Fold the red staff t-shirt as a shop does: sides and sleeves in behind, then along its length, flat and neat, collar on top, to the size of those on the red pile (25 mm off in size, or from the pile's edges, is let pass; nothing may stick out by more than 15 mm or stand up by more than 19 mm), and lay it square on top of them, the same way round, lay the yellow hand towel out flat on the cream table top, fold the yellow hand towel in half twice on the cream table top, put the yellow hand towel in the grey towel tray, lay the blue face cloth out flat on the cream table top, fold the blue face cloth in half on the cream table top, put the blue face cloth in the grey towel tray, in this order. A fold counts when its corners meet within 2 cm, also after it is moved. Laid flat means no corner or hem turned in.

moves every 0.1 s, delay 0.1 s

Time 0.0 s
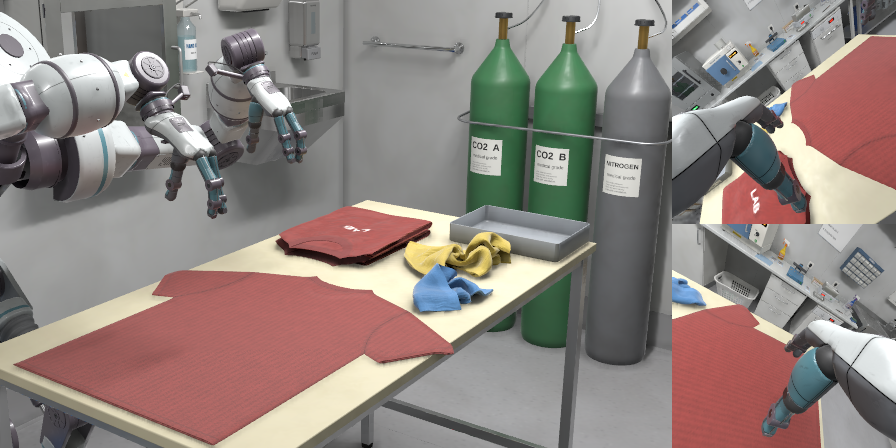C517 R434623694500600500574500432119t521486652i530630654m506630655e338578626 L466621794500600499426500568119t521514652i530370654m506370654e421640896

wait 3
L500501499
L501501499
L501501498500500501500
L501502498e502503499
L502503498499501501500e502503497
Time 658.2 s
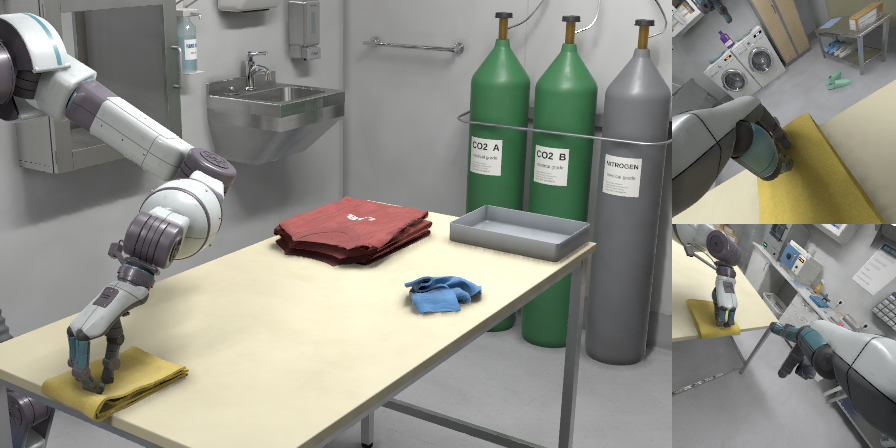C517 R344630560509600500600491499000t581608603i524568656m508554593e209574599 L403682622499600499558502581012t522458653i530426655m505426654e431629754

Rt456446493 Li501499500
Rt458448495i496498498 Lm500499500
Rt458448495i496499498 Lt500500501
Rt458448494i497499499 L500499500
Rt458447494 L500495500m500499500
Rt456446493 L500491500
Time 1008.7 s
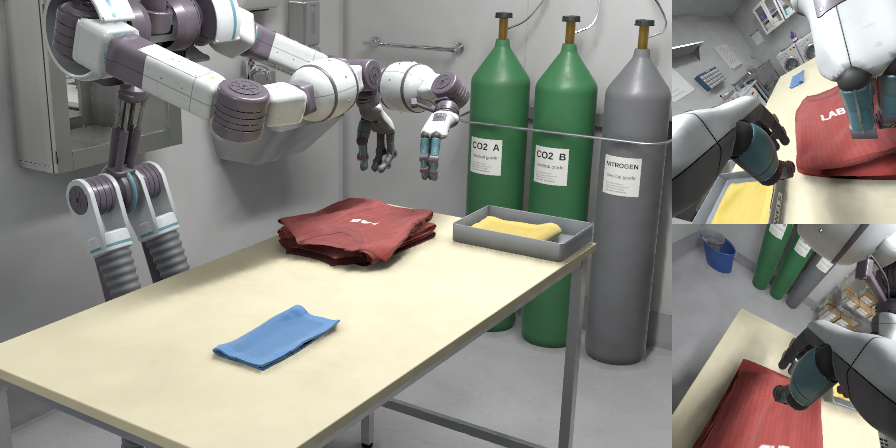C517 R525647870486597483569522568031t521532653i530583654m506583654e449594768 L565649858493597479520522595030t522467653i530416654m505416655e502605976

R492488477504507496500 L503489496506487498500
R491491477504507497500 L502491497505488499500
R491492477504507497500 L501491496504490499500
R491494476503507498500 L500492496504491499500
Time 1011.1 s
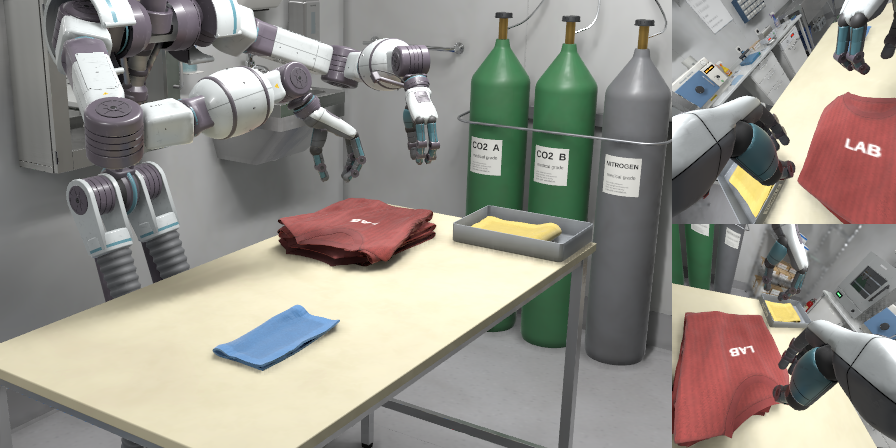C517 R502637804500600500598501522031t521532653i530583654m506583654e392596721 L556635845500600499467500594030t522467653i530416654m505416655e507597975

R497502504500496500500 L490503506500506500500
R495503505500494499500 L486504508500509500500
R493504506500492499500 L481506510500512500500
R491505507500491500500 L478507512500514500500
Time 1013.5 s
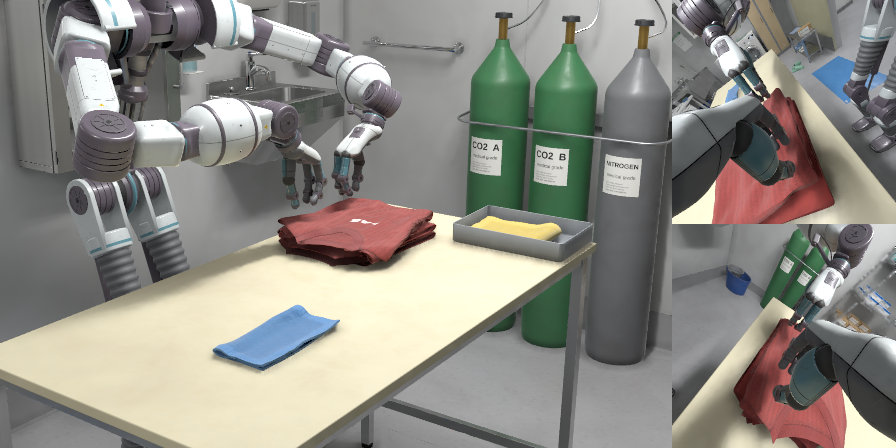C517 R481659825501600501560498580031t521532653i530583654m506583654e387603722 L512663869500600499557501582030t522467653i530416654m505416655e495591993

R498513501 L499510501
R499513500 L500509500
R500513500 L500509500
R501513500e500503501 L500509500
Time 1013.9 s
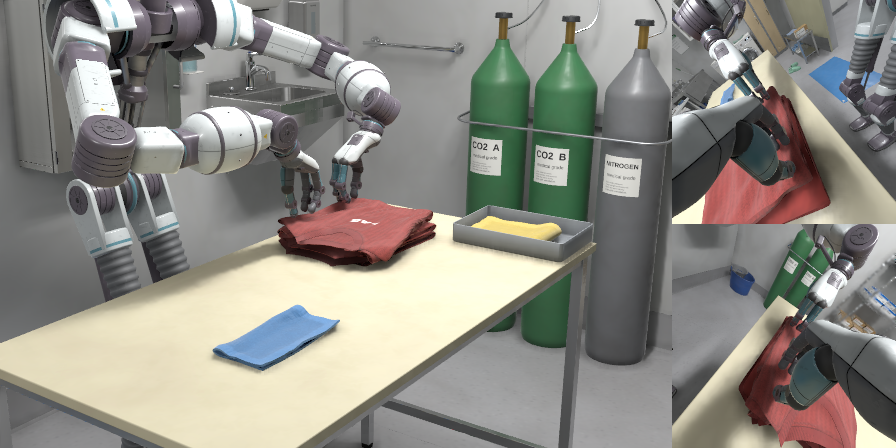C517 R480665826501600501559498581031t521532653i530583654m506583654e386606723 L512668869500600499558501581030t522467653i530416654m505416655e495593992

R500512500 L500508500
R500510500 L500506500
R500508500 L500504500
R500505500 L500503500
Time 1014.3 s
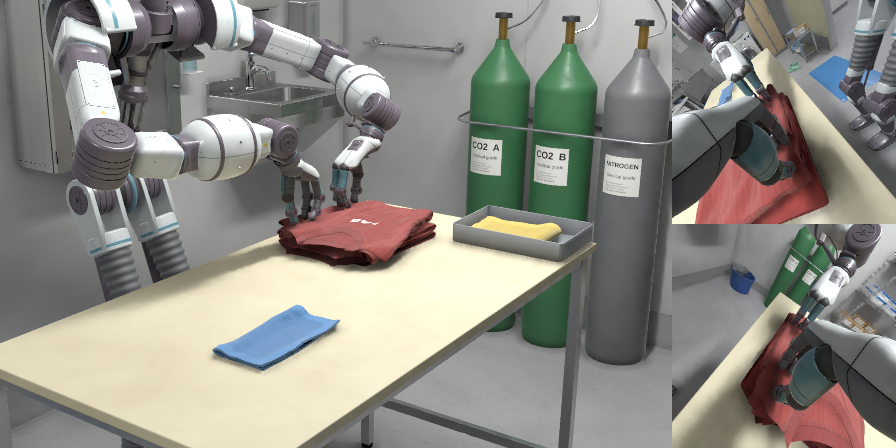C517 R480670826501600501559498581031t521532653i530583654m506583654e386608724 L512671869500600499558501581030t521467653i530416654m505416655e494595992

R500503500
R500501500 Lt500501500
hold
hold
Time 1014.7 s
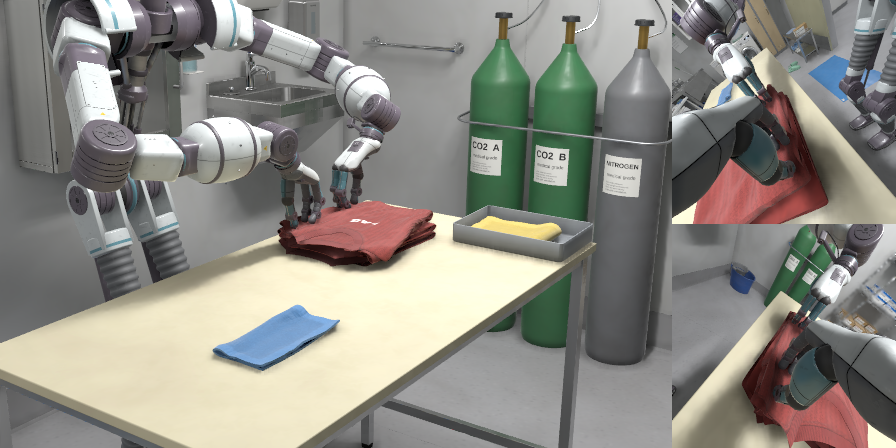C517 R480671826501600501559498581030t521532653i530583654m506583654e385609724 L512672869500600499558501581030t521467653i530416654m505416655e494595992

hold
R500501500 L500501500t500500501
R500502500 L500502500
R500503500 L500503500
hold
R500501501 L500501501t500501500
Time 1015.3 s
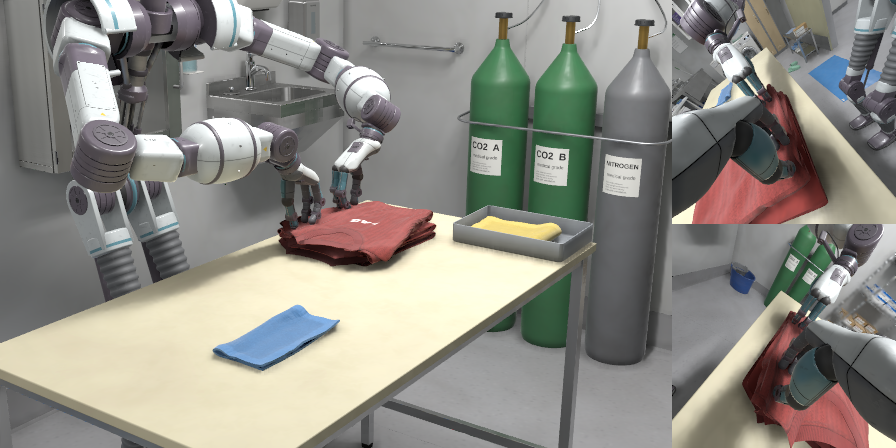C517 R480672826501600501559498581030t521532653i530583654m506583654e385609724 L512672869500600499558501581030t521467654i530417654m505416655e494595992

R500501502m500500501 L501501502
R500501503t500501501 L502501502
R500501504 L502500502
R500500504 L502500503
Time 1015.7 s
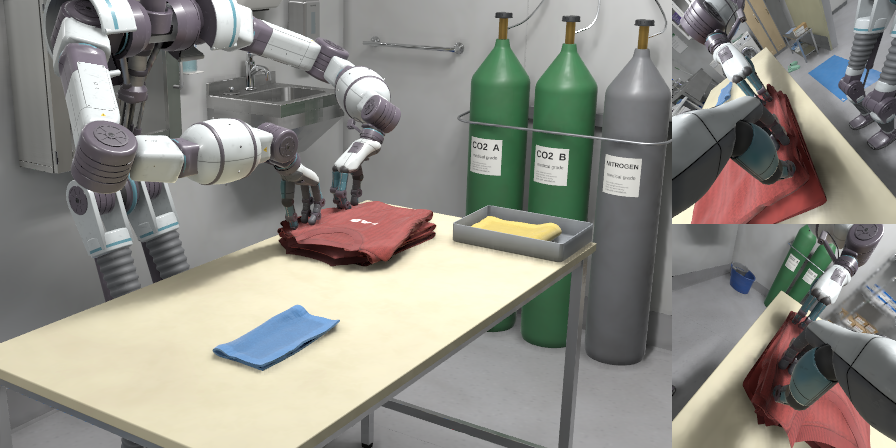C517 R480672827501600501559498581030t521533653i530583654m506583655e386609724 L512673870500600499558501581030t521467654i530416654m505416655e494595992

R501500505 L502500503
R501500505m500501500 L503501503
R500501505 L503501504i500501501
R500500505m500501499 L503500504t500501500
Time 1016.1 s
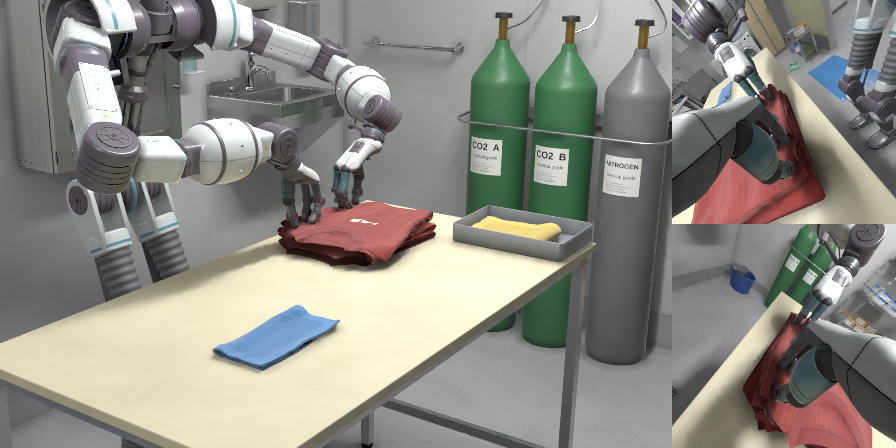C517 R480672828501600501559498581030t521533654i530583654m506583655e387610725 L513673871500600499558501581030t521467654i530416654m505416655e494594993

R500500505t500500499 L503500504t500501499i500501500
R500500505 L503501504
R500501505 L503501504t500502500
R500500505m500500501 L503500503
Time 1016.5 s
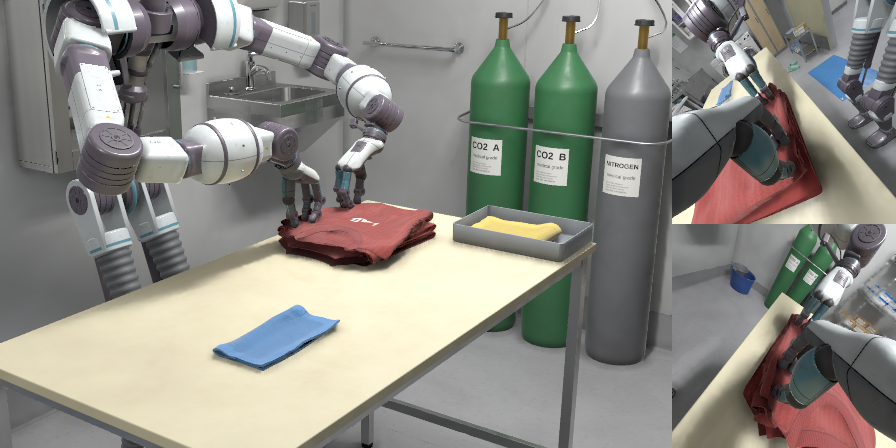C517 R480672830501600501559498581030t521533653i530583654m506584654e388611726 L514673873500600499558501581029t521467653i530417655m505416655e494593993

R500500505 L502500503
R500500505 L502500503
R500500505 L502500503
L502501502
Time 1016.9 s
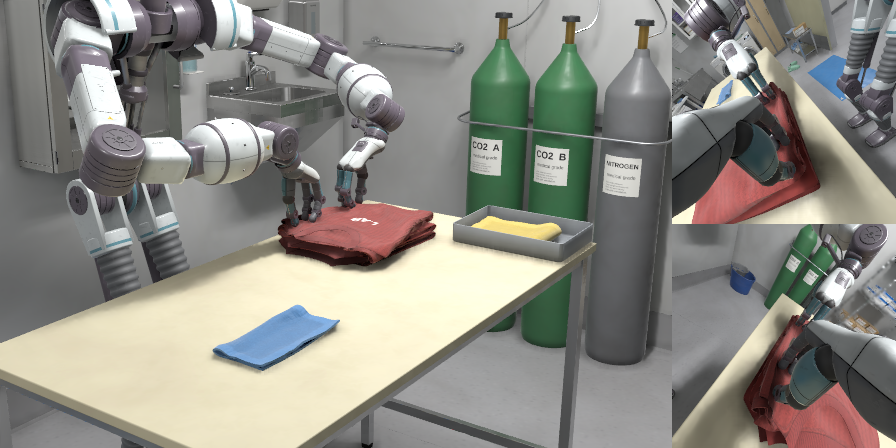C517 R480672832501600501559498581030t521533653i530583654m506584655e389612727 L515672874500600499558501581031t521468653i530417655m505416655e494592994

R500500502 L501501502i500500499
Lt500499500
hold
hold
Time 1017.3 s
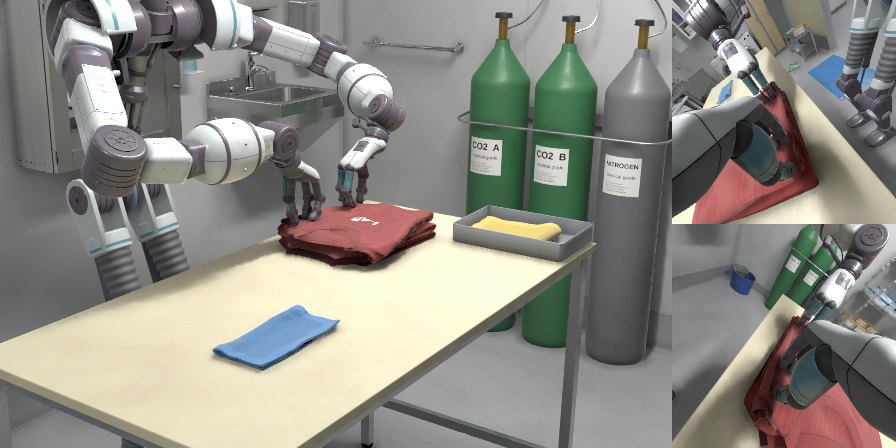C517 R480672833501600501559498581030t521533653i530583654m506584655e390612727 L515673875500600499558501581030t521468653i530417654m505416655e493591994

Lt500498499m500501499
Lt501494499i500503500m500503499
Rt500500501 Lt501493498
Lt501493499i500504499
Lt500496500m500502500
Lt500500501i500501500m500501500
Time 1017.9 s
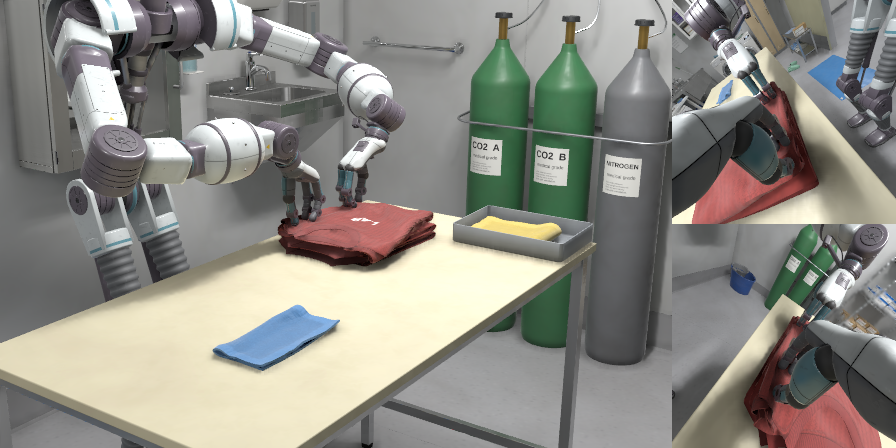C517 R480672833501600501559498581031t521532654i530583654m506584655e390612727 L515673875500600499558501581021t522461651i530419654m505419654e493592994

Lt499502501i500499501
hold
Rt500500499 Lm500501500
Lt500501500
hold
Lt500502500
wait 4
R500498501 L501498500m500500501
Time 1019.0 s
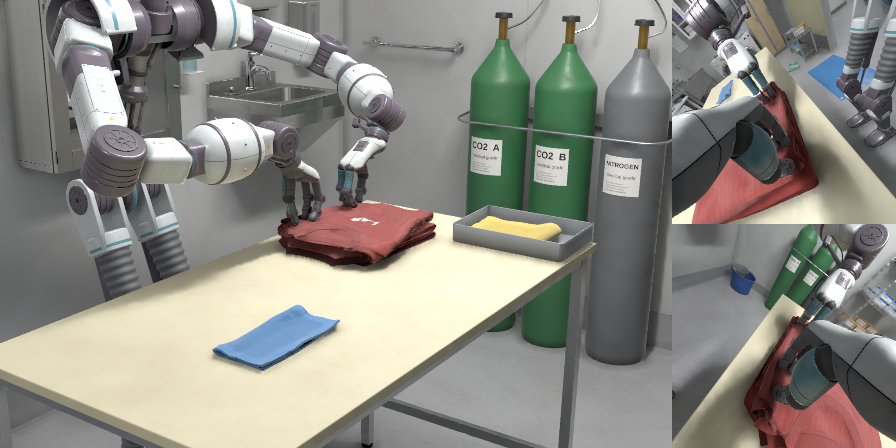C517 R480672833501600501559498581031t521532653i530583654m506584655e390612727 L515673875500600499558501581023t522463653i530420654m505420654e493592994

R500495501 L501495500t500501501
R500492500 L500492500
R500490500 L499490500
R500488500 L500489500
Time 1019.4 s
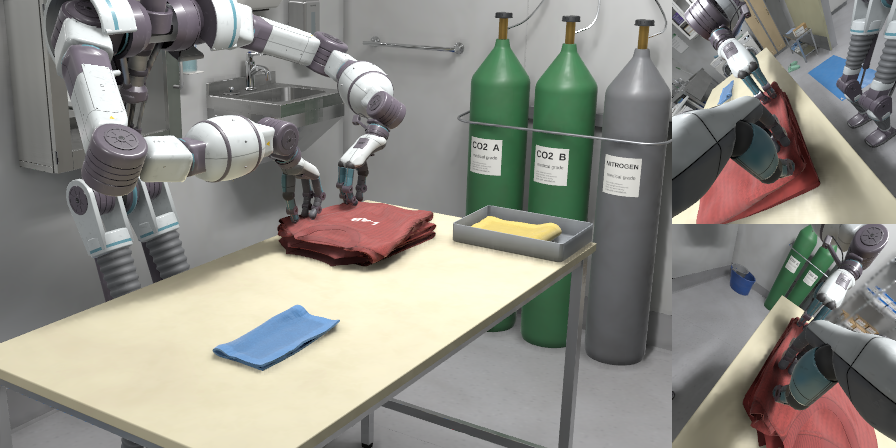C517 R480670834501600501559498581031t521532653i530583654m506584655e390611727 L516670875500600499558501581024t521464653i530420654m505420655e494591995

R500489500 L500488500t500501500i500499500m500498500e502491501
R500490498 L501488499500499501500t500503500i500497501m500496500
R500491496501500500500 L504487499500498501500
R499492493501501499500 L505487498500496500500i500499500
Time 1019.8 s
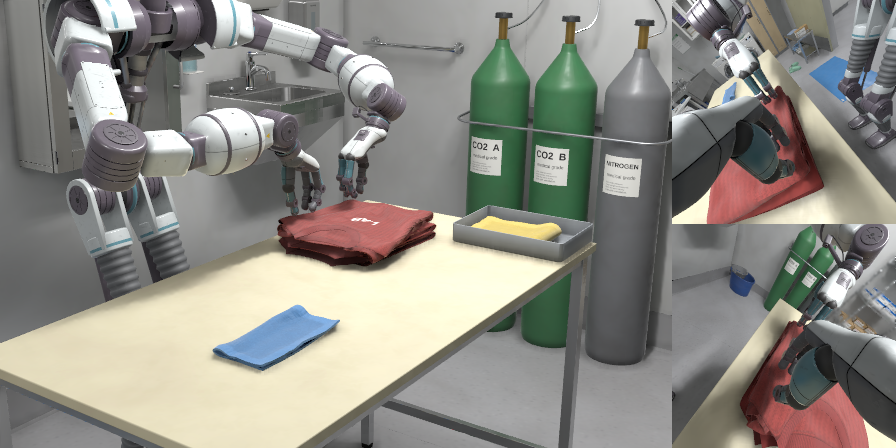C517 R480665833501600501559498581031t521532653i530583654m506584655e390609726 L516665875499600499558501582028t521466653i530418655m505418655e494587995

R498492490502501498500 L507485496500495500500
R496491487503501498500 L509484495500493500500
R496492484503501499500 L511485494500492500500
R496492483503502498500 L513484493500491500500
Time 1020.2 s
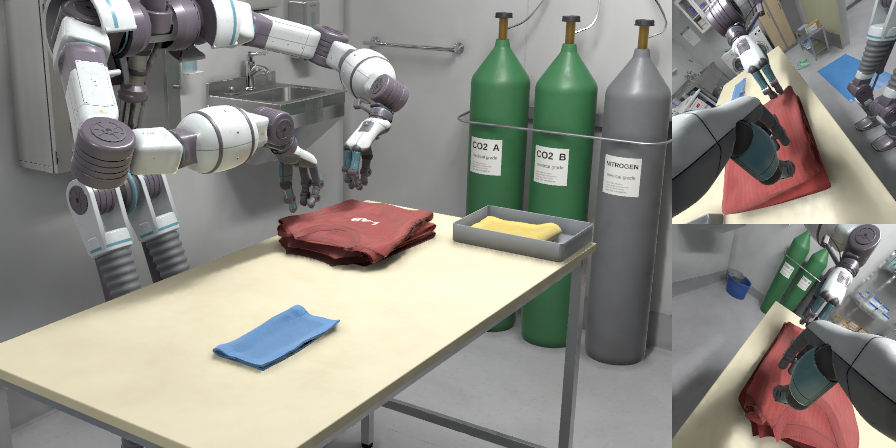C517 R479661828504600505560493580031t521532653i530583654m506584655e383606722 L520657873499600499549501587030t521467653i530417655m505416655e495584996

R496493482503502498500e478492490 L514484492500490500500
R495494480503502497500e477491490 L515484492500490500500
R495494479504502497500 L515485491500489500500
R495496480504502497500 L514487491500489500500
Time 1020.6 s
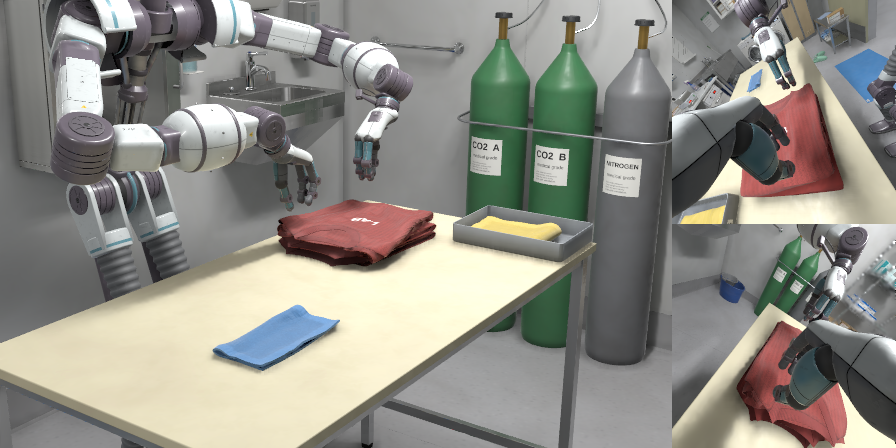C517 R477658820508599509562488578031t521532653i530583654m506584655e376604719 L526651870499600499537501593030t521467653i530417655m505416655e495584995

R496496480504502497500 L514487491499489500500
R496497480504502497500 L514488491499490500500
R496499481503502497500 L514490491500490500500
R496501481503502497500 L514491490500490499500
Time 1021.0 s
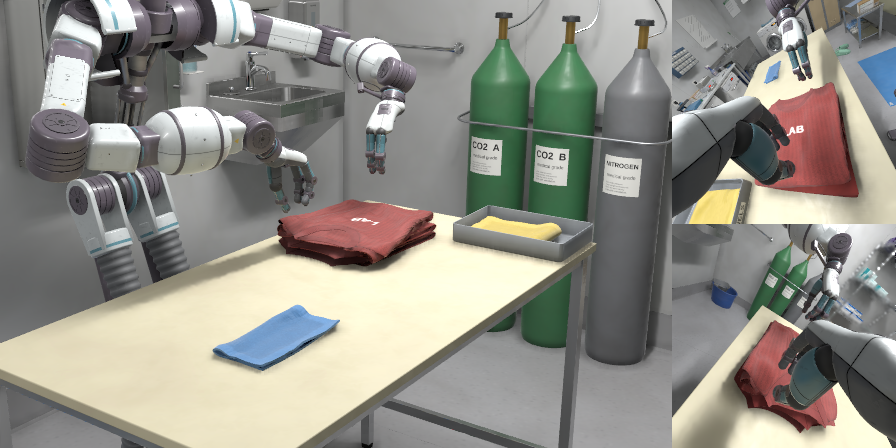C517 R476656811513598515563480575031t521532653i530583654m506584655e362601716 L532645865499600498519502598030t521467653i530417655m505416655e497584994

R496504480504502496500 L513492488500490499500
R496507478505502496500 L513492485501489500500
R496510478506502495500 L514492482501488500500
R497512477506502495500 L514493480500488499500
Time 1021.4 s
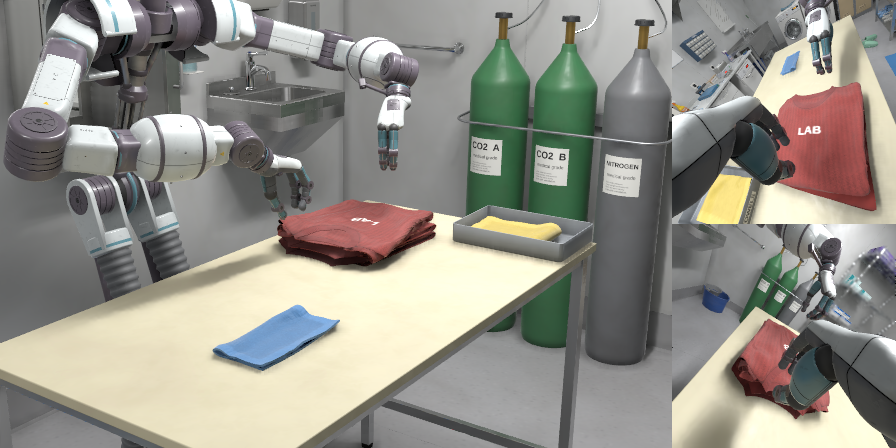C517 R474658803519596521564472571031t521532653i530583654m506584655e354601715 L538642860499600499505501600030t521467653i530417655m505416655e499587991

R497513476506503495500 L514493480500488499500
R497513477506503494500 L512493481501488500500
R496513479505502494500 L511494482501489499500
R497513482505502495500e482508505 L510496483500490499500
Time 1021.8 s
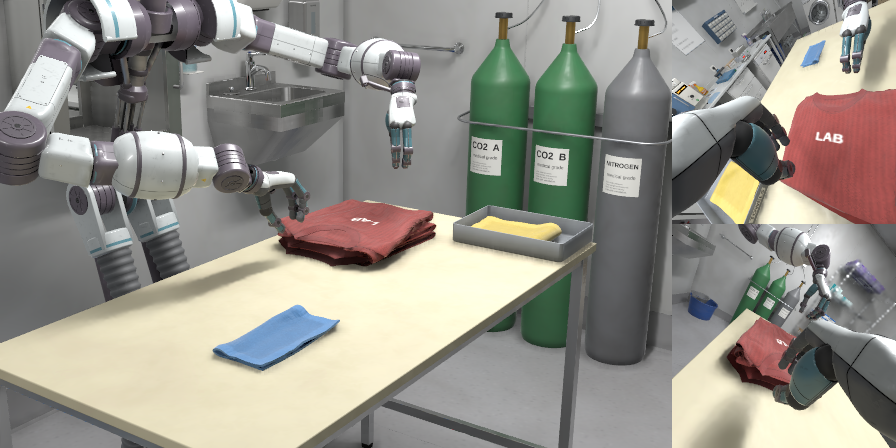C517 R473664794528592528564460566031t521532653i530583654m506584655e343603716 L543639852499600500487500599030t521467653i530417655m505416655e502593984

R498511484504502496500 L508496486500492499500
R499508489503501497500 L506497490501494500500
R499505494 L504498493500496500500e504501494
R499503497
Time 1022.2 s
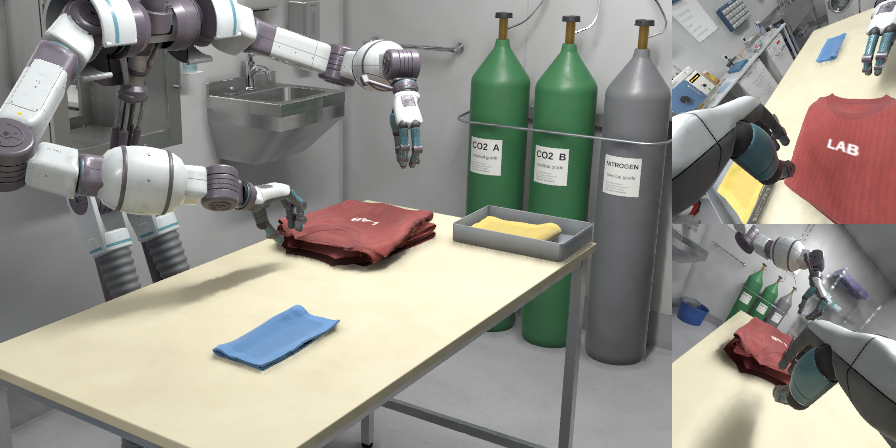C517 R473667788533588533563453562031t521532653i530583654m506584655e337607719 L547638846499600500476500597030t521467653i530417655m505416655e505597978

R500500499500501500500
hold
R500500501500500500500
R500500500 L501500499
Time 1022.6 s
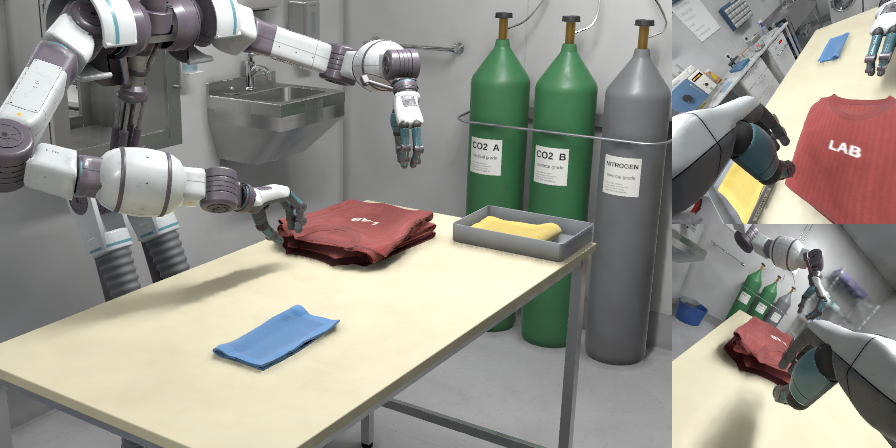C517 R473668787533588533563453562031t521532653i530583654m506584655e336607719 L547637846499600500475500597030t521467653i530417655m505416655e506596978

R502500498 L502500496500501500500
R505499495 L504500492500503500500
R509498491 L506501485500505500500
R512499488 L509502479500507500500
